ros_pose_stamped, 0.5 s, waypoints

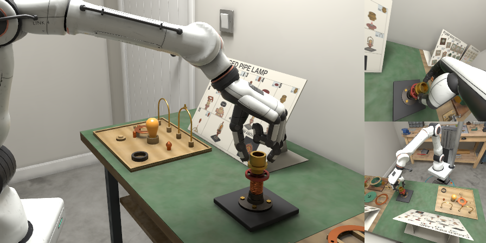R 699 -1 151, 0 0 -100, 98 -18 0, 23, tips 20 37 177, 22 98 178, 9 63 99, -14 59 89, -30 58 80. Camera 477 -853 554, 5 94 -35, 100 -6 -1
pose: {position: {x: 0.6994, y: -0.0011, z: 0.1512}, orientation: {x: -0.768, y: -0.641, z: -0.002, w: 0.001}}
gripper: {position: 0.0227}
thumb: {thumb_x: 0.0200, thumb_y: 0.0366, thumb_z: 0.1766}
index: {index_x: 0.0225, index_y: 0.0977, index_z: 0.1779}
middle: {middle_x: 0.0093, middle_y: 0.0635, middle_z: 0.0985}
ring: {ring_x: -0.0141, ring_y: 0.0589, ring_z: 0.0885}
little: {little_x: -0.0305, little_y: 0.0575, little_z: 0.0800}

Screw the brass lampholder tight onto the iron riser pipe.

pose: {position: {x: 0.6996, y: -0.0014, z: 0.1509}, orientation: {x: -0.768, y: -0.641, z: -0.001, w: 0.002}}
gripper: {position: 0.0012}
thumb: {thumb_x: 0.0016, thumb_y: 0.0529, thumb_z: 0.1766}
index: {index_x: 0.0412, index_y: 0.0817, index_z: 0.1767}
middle: {middle_x: 0.0092, middle_y: 0.0635, middle_z: 0.0980}
ring: {ring_x: -0.0142, ring_y: 0.0589, ring_z: 0.0882}
little: {little_x: -0.0303, little_y: 0.0576, little_z: 0.0795}
